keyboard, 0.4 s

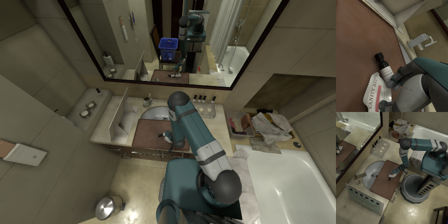R 18 932 380, 12 98 19, -63 -7 77, 30, tips 16 27 123, 21 69 124, 4 74 125. Base. Head 8 55. Camera 1754, 0 82 57, 100 0 0

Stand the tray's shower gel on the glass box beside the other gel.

> a1 f15 i1 q1 l1 z10 index 0 1 0 middle 0 -1 0
